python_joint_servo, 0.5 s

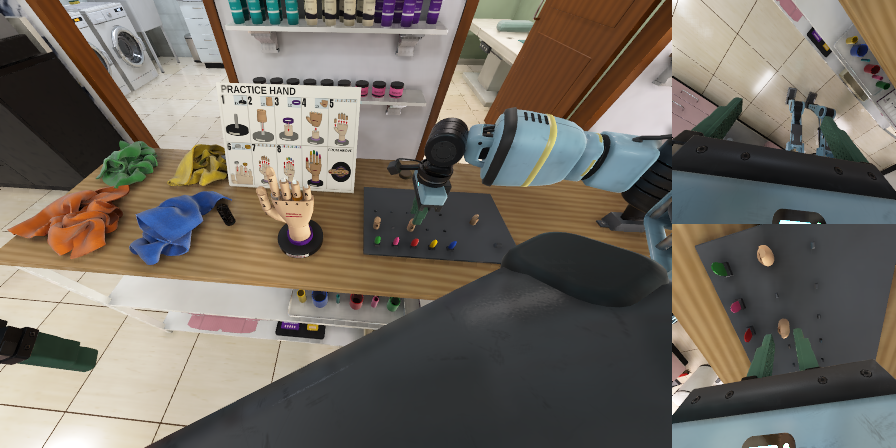R joints 107 71 -91 111 84 -83 -21, 448 -382 869, -1 0 -100, 88 -48 0, 28. L joints 125 66 -78 139 -72 101 -105, 327 263 1032, 0 0 -100, 0 -100 0, 110. Torso joints 412. Base. Head -24 51. Camera 180 -31 1312, 57 -26 -78, -41 -91 0
right.servo_j([1.866, 1.234, -1.583, 1.930, 1.467, -1.441, -0.369])
right.gripper.move(0.028)
left.servo_j([2.177, 1.158, -1.353, 2.422, -1.258, 1.756, -1.841])
left.gripper.move(0.110)
torso.move(0.412)
base.move(0.000, 0.000, 0.000)
head.move(-0.421, 0.891)

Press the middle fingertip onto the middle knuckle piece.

right.servo_j([1.800, 1.216, -1.612, 1.903, 1.414, -1.360, -0.360])
left.servo_j([2.179, 1.158, -1.352, 2.422, -1.257, 1.757, -1.840])
